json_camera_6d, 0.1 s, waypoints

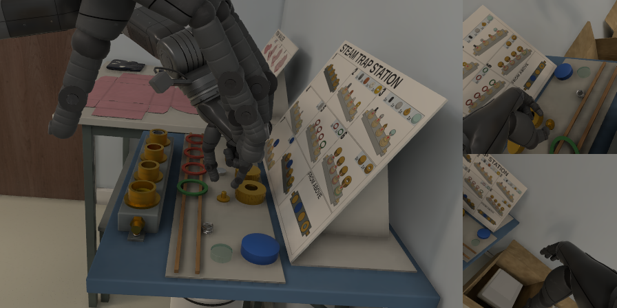R -49 -18 278, -11 90 41, 99 5 16, 96, tips 15 -12 123, 21 106 124, 4 106 125, -13 107 122, -28 104 102. L -11 41 728, -12 90 41, -91 -26 31, 12, tips 15 -28 124, 15 -66 126, 6 -44 74, -10 -40 66, -21 -40 59. Base. Camera 386, 11 -91 -41
{"right": {"position": [-0.049, -0.018, 0.278], "rotation": [-0.120, -0.423, 0.898, 0.986, 0.053, 0.156], "gripper": 0.096, "thumb": [0.015, -0.012, 0.123], "index": [0.021, 0.106, 0.124], "middle": [0.004, 0.106, 0.125], "ring": [-0.013, 0.107, 0.122], "little": [-0.028, 0.104, 0.102]}, "left": {"position": [-0.011, 0.041, 0.728], "rotation": [-0.392, 0.340, -0.855, -0.913, -0.262, 0.314], "gripper": 0.012, "thumb": [0.015, -0.028, 0.124], "index": [0.015, -0.066, 0.126], "middle": [0.006, -0.044, 0.074], "ring": [-0.010, -0.040, 0.066], "little": [-0.021, -0.040, 0.059]}, "base": [0.000, 0.000, 0.000]}

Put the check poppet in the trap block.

{"right": {"position": [-0.049, -0.018, 0.278], "rotation": [-0.120, -0.422, 0.899, 0.986, 0.052, 0.156], "gripper": 0.096, "thumb": [0.015, -0.012, 0.123], "index": [0.021, 0.106, 0.124], "middle": [0.004, 0.106, 0.125], "ring": [-0.013, 0.107, 0.122], "little": [-0.028, 0.104, 0.102]}, "left": {"position": [-0.012, 0.060, 0.737], "rotation": [-0.385, 0.342, -0.857, -0.916, -0.257, 0.309], "gripper": 0.009, "thumb": [0.015, -0.030, 0.124], "index": [0.015, -0.064, 0.125], "middle": [0.006, -0.044, 0.074], "ring": [-0.010, -0.040, 0.065], "little": [-0.022, -0.039, 0.059]}, "base": [0.000, 0.000, 0.000]}
